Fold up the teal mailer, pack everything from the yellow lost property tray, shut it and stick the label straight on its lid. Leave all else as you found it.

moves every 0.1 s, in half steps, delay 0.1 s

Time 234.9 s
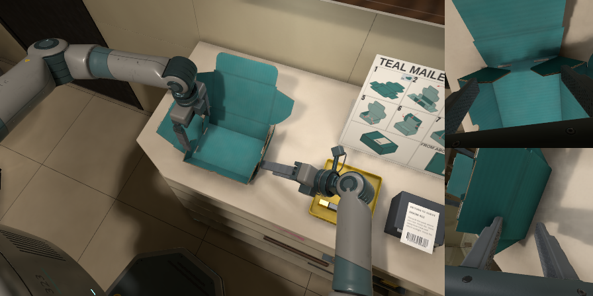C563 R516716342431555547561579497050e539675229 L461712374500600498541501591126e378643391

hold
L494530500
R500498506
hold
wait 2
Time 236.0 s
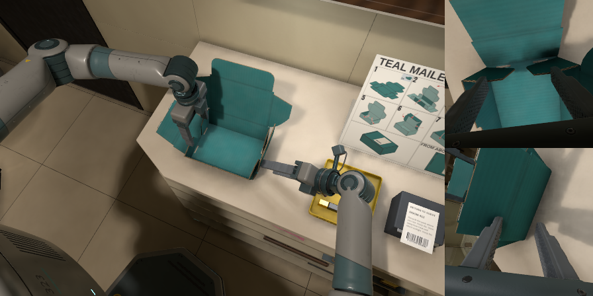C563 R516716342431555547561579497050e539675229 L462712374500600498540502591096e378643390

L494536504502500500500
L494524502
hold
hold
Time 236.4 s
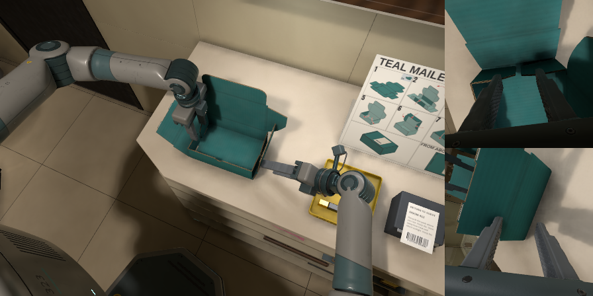C563 R516716342431555547561579497050e539675229 L462715376500600500541500591051e378644390

R475494512
R453490521
R434490529498500496500
R436494528495502490500
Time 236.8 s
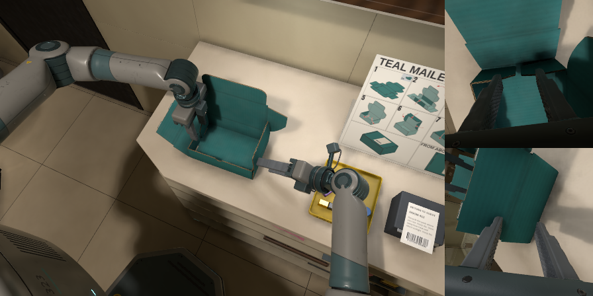C563 R511715344431555547561579496050e538676230 L462715376500600500541500591051e378644390

R447502524488506475500
R457510521483510461500
R475514516478514449500
R485516511478516445500
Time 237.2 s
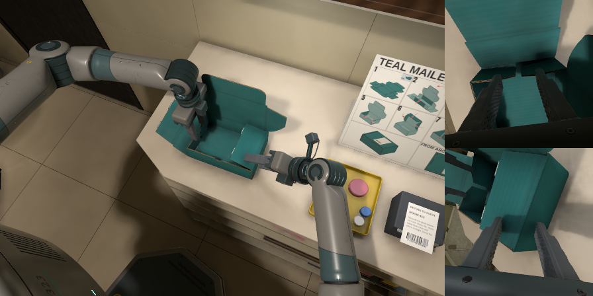C563 R504715348443569544573568488050e539675233 L462715376500600500541500591051e378644390

R491518509478516445500
R495520508478516445500
R496524506476516445500
R498528506476518445500
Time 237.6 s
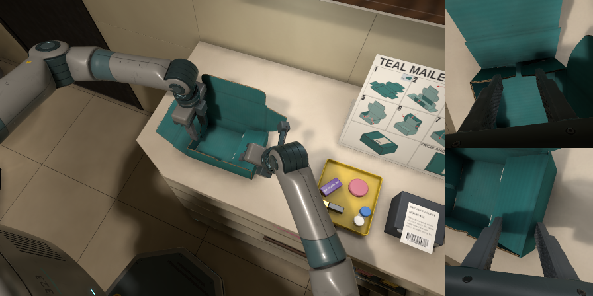C563 R502718349469587539587542475050e540670241 L462715376500600500541500591051e378644390

R500538506476516445500
R500546504478514449500
R502536504486510465500
R500520502
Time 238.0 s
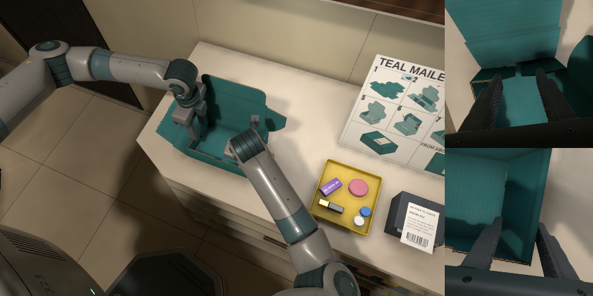C563 R502725350506596526592505462050e535669255 L462715376501600500541500591051e378644390

hold
hold
hold
R506502498498500498460e506492502
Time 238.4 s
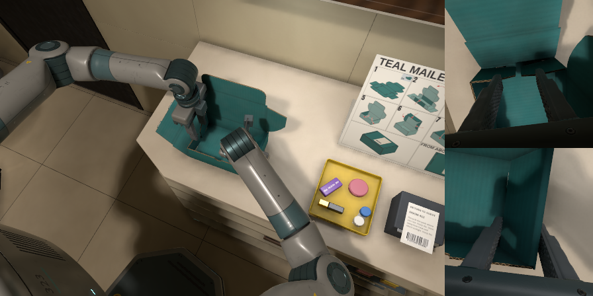C563 R502726350510596524592500460050e533670258 L462715376501600500541500591051e378644390

R514504495498500496460
R520504493498502494460
R512506495498500496480
R516510493497502492500
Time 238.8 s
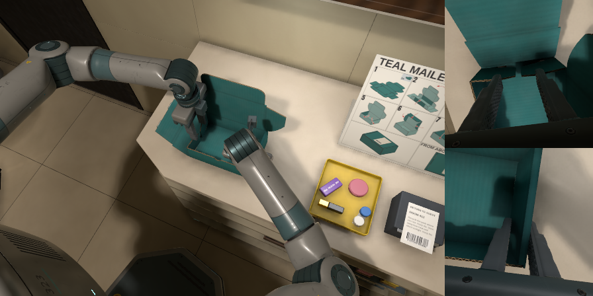C563 R505726349511597524591500459020e535669257 L462715376500600500541499591051e378644390

R514510493495502490500 L494522498
R512510495 L494508498
L494494500
L496480498
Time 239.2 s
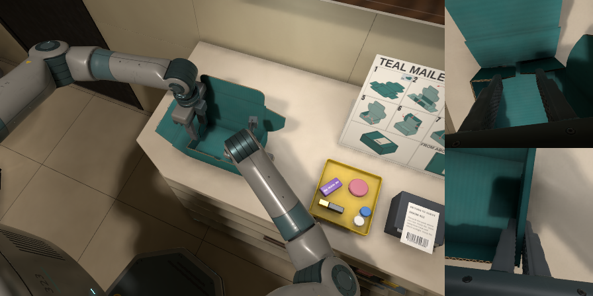C563 R506726348513596523591498459009e535668257 L462715376500600500540500591051e378644390

L500468498
R506510496 L500470498
hold
hold
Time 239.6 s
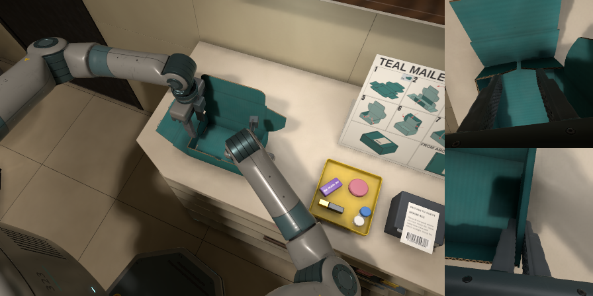C563 R506726348513597523591498459009e535668257 L461711376500600500540500591053e378642391

hold
L502498498
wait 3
L504498498
hold
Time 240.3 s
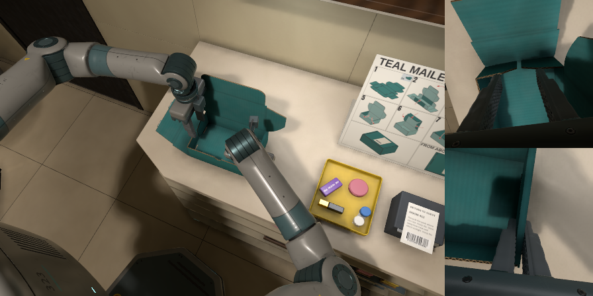C563 R506726348513597523591497459009e535668257 L461710376500600500540500591053e378642391

hold
hold
L507478487500512496460
L516460477499526490460
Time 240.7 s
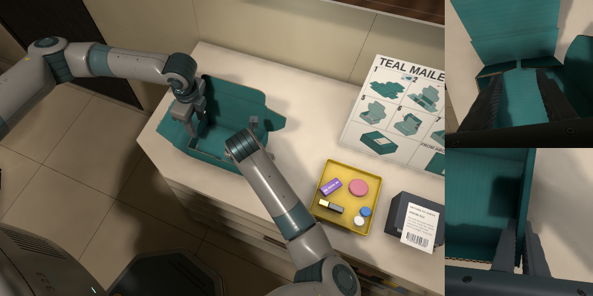C563 R506726348513597523591497459009e535668257 L462710376500600500541500591053e378642391

L532460468501544484460
L542476467501556480486e504488504
L550490467500564478500
L552492466500566476500
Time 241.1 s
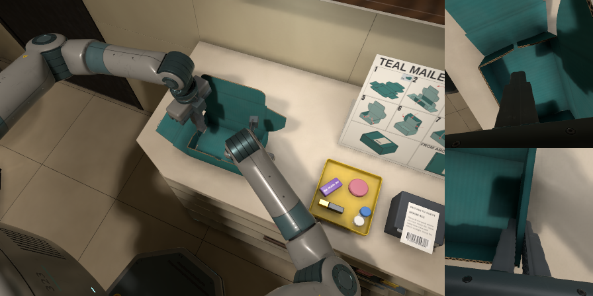C563 R506726348513597523591497459009e535668257 L466705372508600499560496580000e378640391

L554494466500568474500
L554494466500566474500
L560496470502566472500
L568498471506564472500
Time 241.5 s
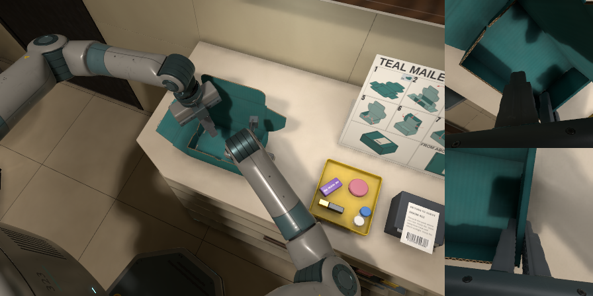C563 R506726348513597523591497459009e535668257 L477704365523597492587483545000e379641391

L578500475510564467500e522510493
L587502478512562467500
L593504484514560465500
L597506483516560463500
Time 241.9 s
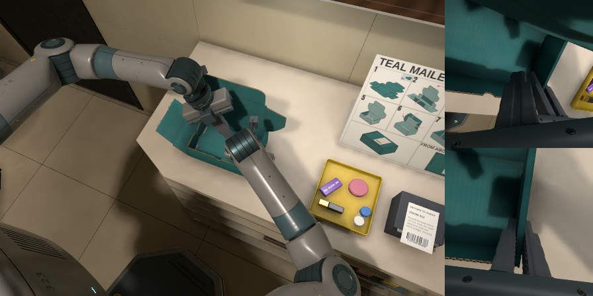C563 R506726348513597523591497459009e535668257 L491704361537592485593464508000e382642390

L599508485517558463500
L593514484516556463500
L569530487512540473500
L542544493507524483500
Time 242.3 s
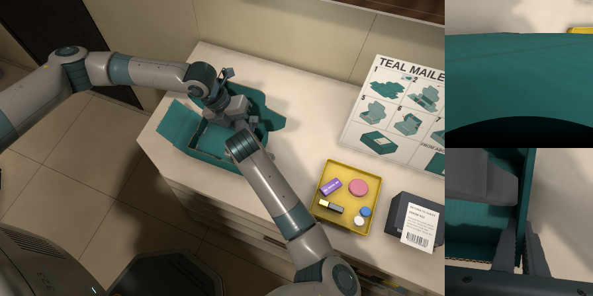C563 R506726348513597523591498459009e535668257 L508706359550584478580446473000e389647387

L516548495503510492500
L504542498
L500536500
L498542500e505514492
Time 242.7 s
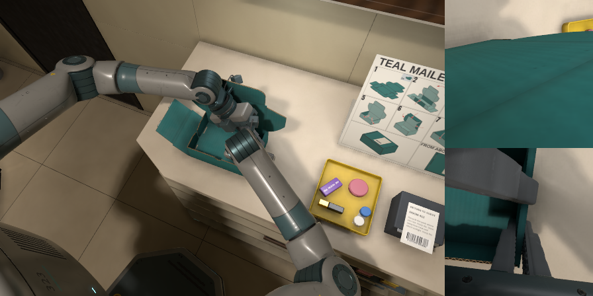C563 R506726348513597523591497459009e535668257 L511712358553581476574442466000e392652384

L498552500
L496560500
L496562500
hold
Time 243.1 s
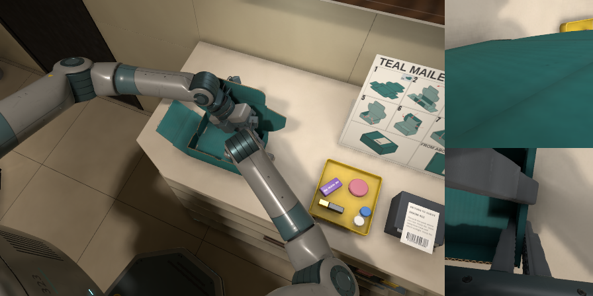C563 R506727348513596523591497459010e535668257 L512713358556579475572439466000e391653383

hold
hold
hold
hold
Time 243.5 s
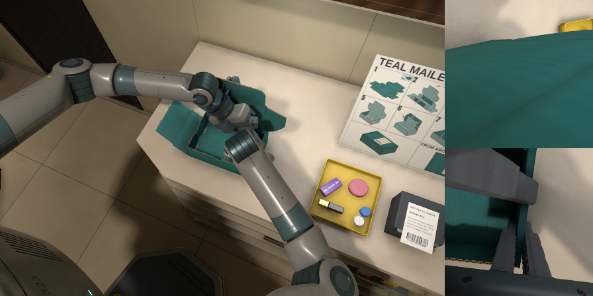C563 R506727348513596523591497459009e535669257 L512713358556579475571438467000e390653383

hold
R504502500500500500500
hold
hold
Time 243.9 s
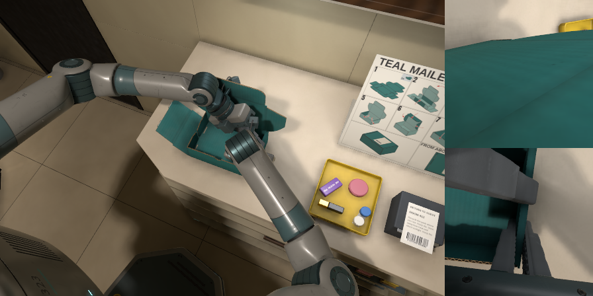C563 R506727348513596523591498459009e535669257 L512713358556579475571438467000e390653383

R504502500
R504502502500500500500
hold
hold
hold
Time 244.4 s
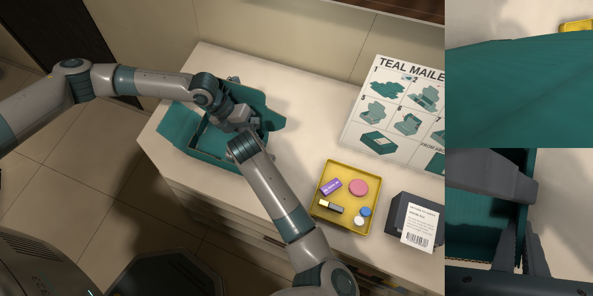C563 R506727348511596524591499459009e535669256 L512713358556579475571438467000e390653383

R504502500498500498506 L496556500
R504504498498502496500 L496528500
R504506496495502492500 L492496503
L473464510
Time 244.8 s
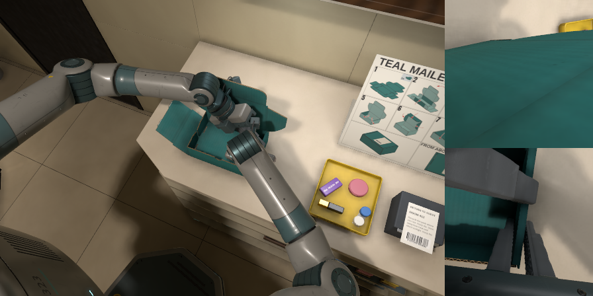C563 R507727348512596523591499459015e535669256 L512713358556579475572439467000e391653383

L449436520504500506500
R498496496500500500500 L412424534504500500500e416454538
L377436543506500496500e378462536
L357452546508500493500e352468530
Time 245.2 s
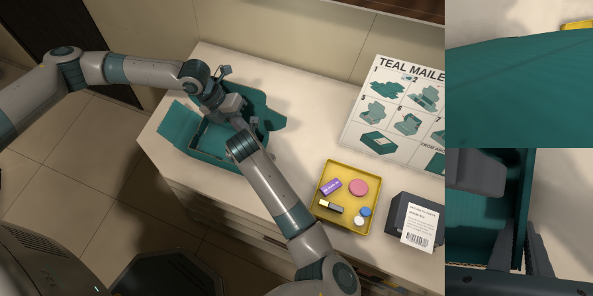C563 R508728348514597522591496459015e535669257 L505705361553581477574442466000e384648388

L351462542509500491500e341470519
R498502500502500502500 L350464534513502489500
L350466528515502487500
L349466522517502485500
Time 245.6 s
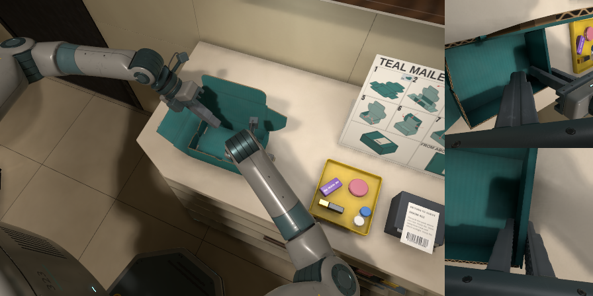C563 R507728348514596522591497459015e535669257 L476696370558579483570440461000e356642392

L349468524517502485500
R498500498500500502500 L350480528513502485500
L352498536509504485500
L359520544503504484500
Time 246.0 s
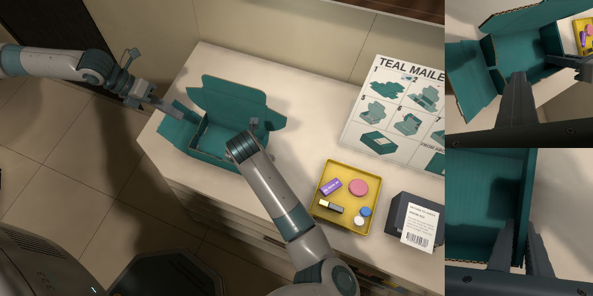C563 R507728348513597523591498459015e535669256 L449692376566575490564437455000e324635387

L371540547497504484500
R502500498502500502500 L397566541493504484500
L426586531493504484500
R502502498 L467598512495504484500e495534486
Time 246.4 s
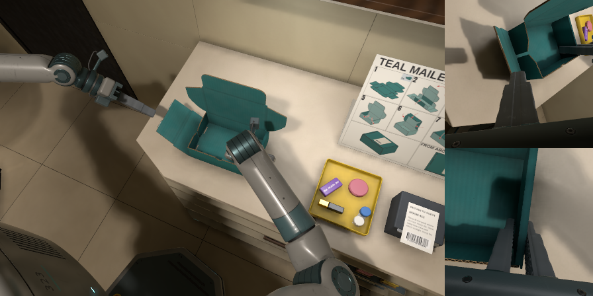C563 R507728348512597523591499459015e535669256 L428700384573567486556430455000e301628376

R500500500 L504600494497504488500
R500500500500500502500 L536586475
L552570466
L542540471
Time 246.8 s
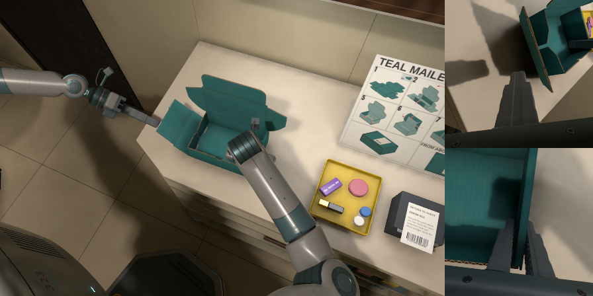C563 R507728348511597523591499459015e535669255 L428717383577562483550426455000e302636375

hold
hold
R498498496 L500498496500500500500
hold
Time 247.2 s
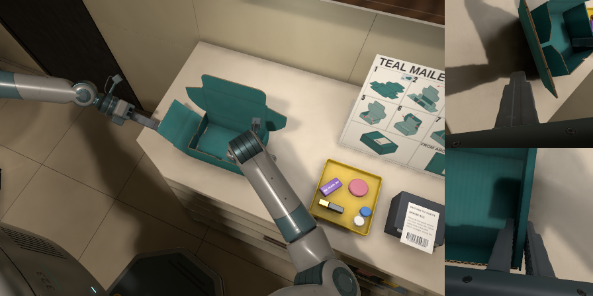C563 R507728348511597523591500459015e535669255 L432720380577562483550426455000e306640376

hold
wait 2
R502498496
R502498494
R501500492
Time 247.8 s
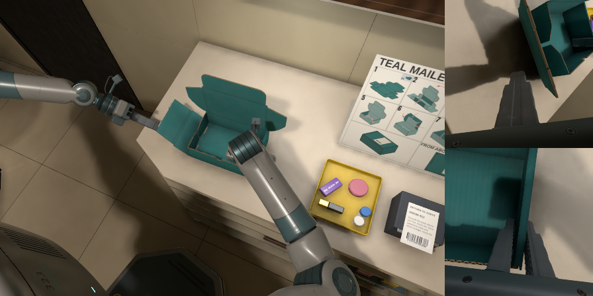C563 R507728348511597523591500459015e535669255 L432720380577562483550426455000e306640376

R502500494
hold
hold
R500498498500500500493 L525494486498500494540
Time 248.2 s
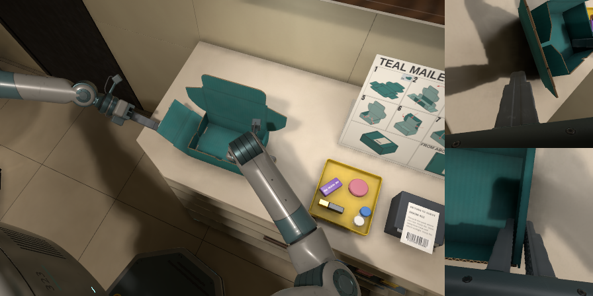C563 R507728347511597523591500459015e535669255 L432720380577562483550426455000e306640376

L550488473495502488540
L570480463493502486535
L574476463495502490500e548520521
L574474465
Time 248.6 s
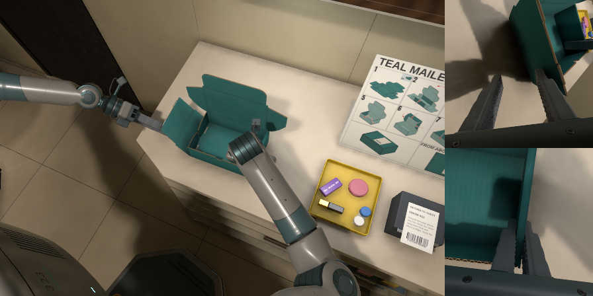C563 R507728348511597523591500459009e535669255 L439719377579558481546422457050e310644377

L574474465
L574478465
L572486463
L556494468505498512500e553526512
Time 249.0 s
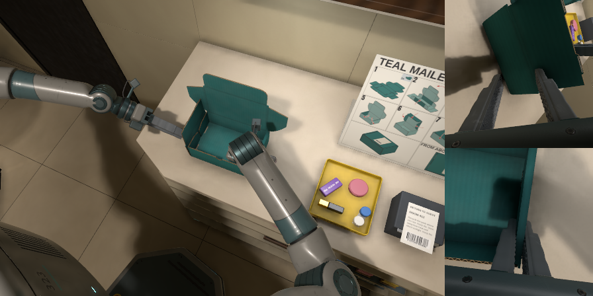C563 R507728348511597523591500459009e536670255 L452715371581556480544421458050e319645381

L539498477509494521500e546536503
L531502486514490529500
L522512493519486539500
L514516499521484549500
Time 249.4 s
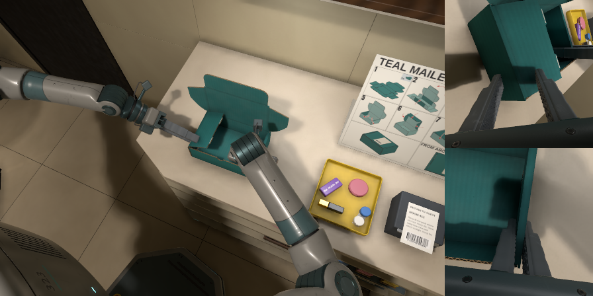C563 R508728347510597524591500459009e536669254 L459714368576563483551426455050e327649383

L510518499526482554500
L508520501526482558500
L504522500526482560500
L502526502526482560500
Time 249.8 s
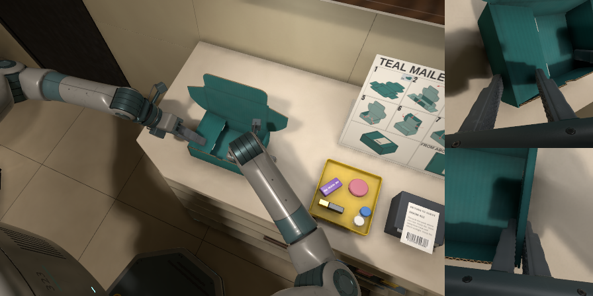C563 R507728347511597523591500459009e535669255 L462718367553585501575454453050e344654386

L500536502526484558500e659504503
L498548500524484557500e652508492
L498542500519490541500e611506488
L498524498510494523500e561506490
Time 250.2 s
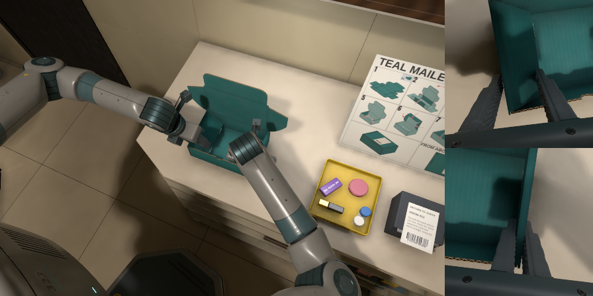C563 R507728347511597523591500459009e535670255 L463723368521596519590489457050e370655387

hold
hold
L496500498
hold
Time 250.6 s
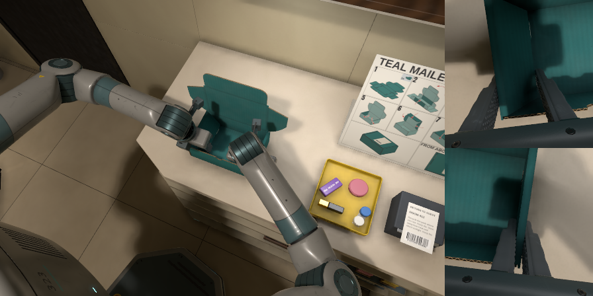C563 R507728347511597523591500459009e535669255 L463726368510597523591500459050e378655385

hold
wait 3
L492500503502500502460
L484502507502500504460
R496498500 L482502507502500504490
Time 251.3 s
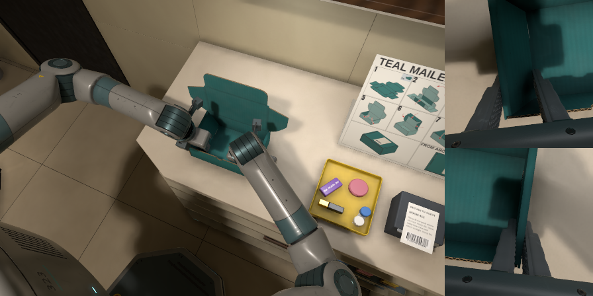C563 R508728347511597523591499458009e535669255 L461726369509597524591501460029e378655385

L484506507502502506490
L483504509505500508490
L481502511504500506480
L484506507
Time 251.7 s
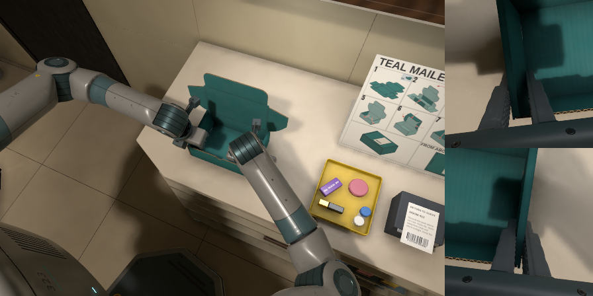C563 R507728348511597523591500459009e535669255 L459727370509597524591502459021e375655386

L490504505502500506500
hold
hold
L496504502502498504497
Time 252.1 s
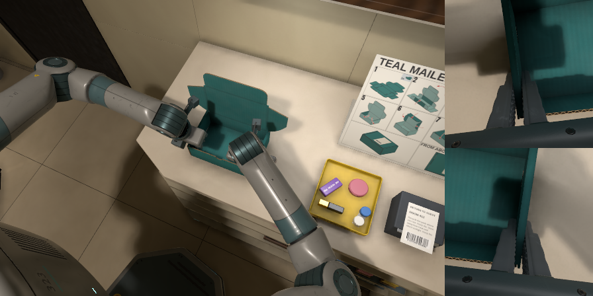C563 R507728348511597523591500459009e535670255 L458727370508597525591503459010e374655386

L496504500502498504506
L494504502502498506500
hold
hold
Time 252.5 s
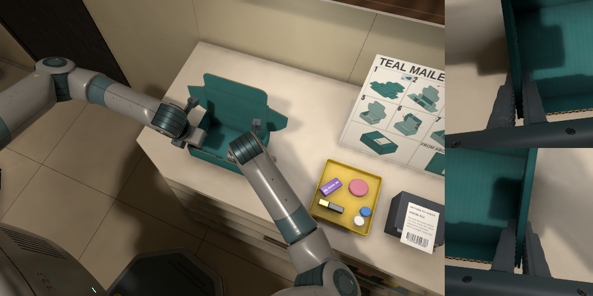C563 R507728348511597523591500459009e535670255 L458727370509597525591503459009e374655386

R498496498500498500515
hold
hold
hold
R500496498
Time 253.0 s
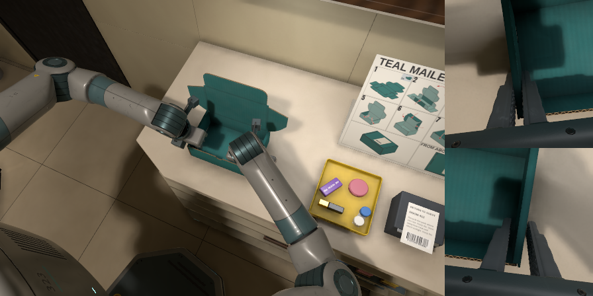C563 R507728347510597523591500459024e535669255 L458727370508597525591503458009e374655386

R498476494
R495452488
R491428483
R490416477
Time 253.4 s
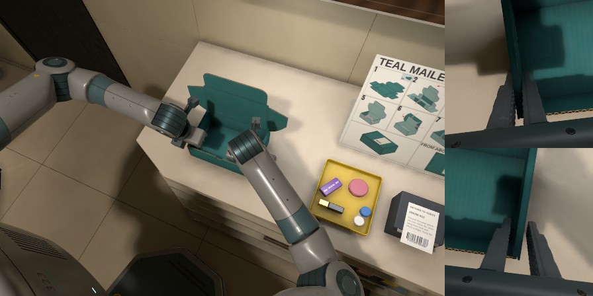C563 R506725347510597524591500459024e536668255 L458727370508597525591503458010e374655386

R490416477
R491426481
R493454488500500500500
hold
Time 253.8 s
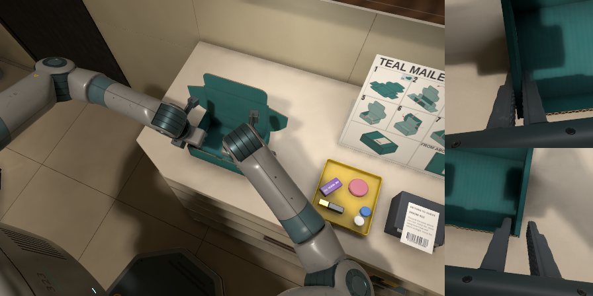C563 R505710343511597524591500459024e539664255 L458727370508597525591503458009e374655386

hold
R498498498
hold
R494498502500500502476
R482492523499498512500
R465486546496498526500
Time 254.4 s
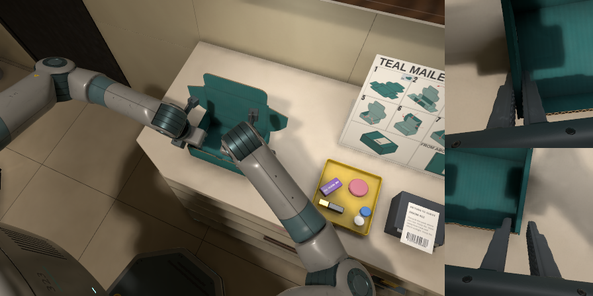C563 R504708343510597524591500459024e540663256 L458727370508597525591503458010e374655386

R451480570495496538500e478490554
R441478580493496547500
R434478585495496546500
R426480583497496546500
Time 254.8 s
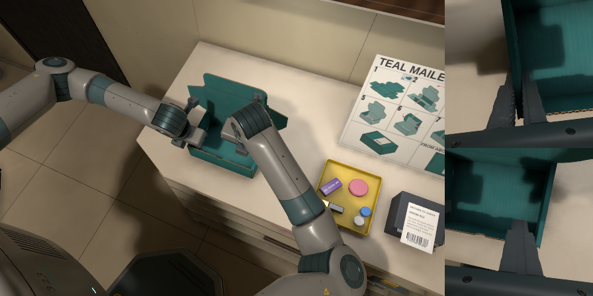C563 R499706351494598521591514461000e536662264 L458727371508597525591503458010e374655386

R417488578501496540500 L496502500
R411496570504498536500
R406504565506500530500
R406508559508500526500
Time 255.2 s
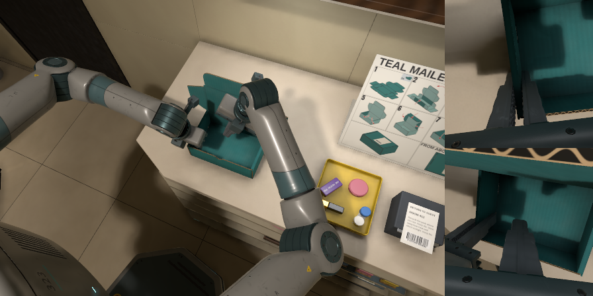C563 R483703367465592519584540463000e528663275 L458727371508597524591503459010e374655386

R407512554510500523500
R413516550509500521500
R438530536507500516500
R465542520
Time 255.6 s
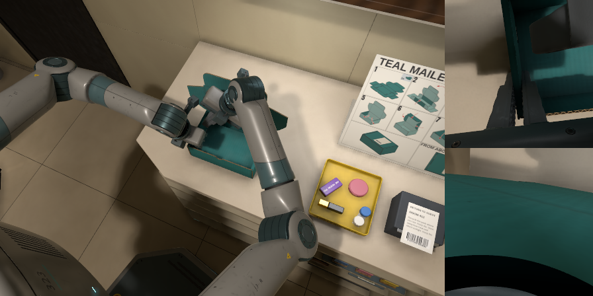C563 R467706378451584523577554465000e518668281 L458727371508597524591503459010e374655386

R488548505502500504500 L496502500
R498542498
R502536498
R502540496
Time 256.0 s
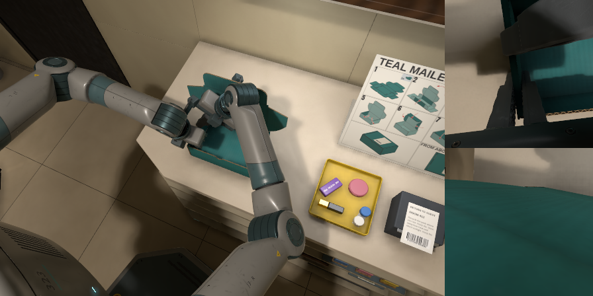C563 R463712381448582524575557466000e513671282 L458727371508597524591503459010e374655386

R502552494
R500560494
R500562494
R500560494
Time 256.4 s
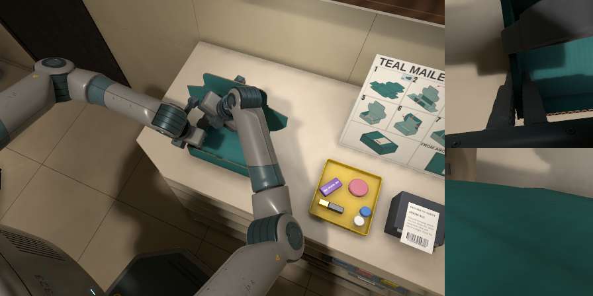C563 R463713381446580526573560467000e513672281 L458727371508597525591503459010e374655386

hold
hold
L500502504500500500500
hold
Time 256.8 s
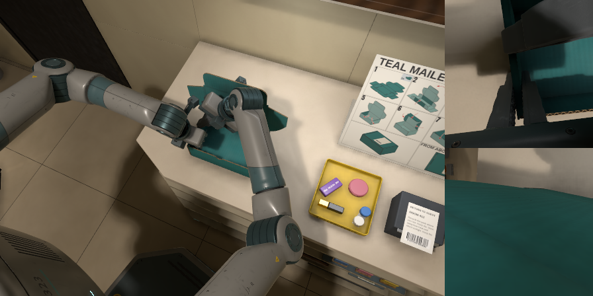C563 R463713381445579526572561468000e513673281 L458727371508597525591503459010e374655386

hold
hold
L500502504500500500500
hold
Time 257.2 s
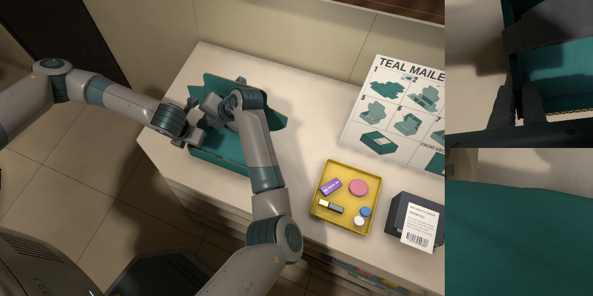C563 R463713381445579527572561468000e512673281 L458727370509597524591502458009e374655386

hold
hold
L500502504500500502517
hold
hold
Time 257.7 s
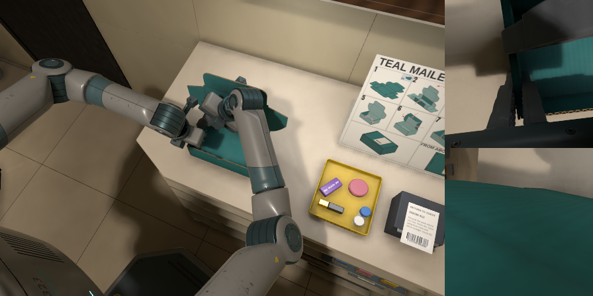C563 R463713381444579527572562468000e512673281 L458727371510597524591501458021e373655386

hold
hold
hold
R502554494 L498494500500500502500
R502526494 L495466492502498506500
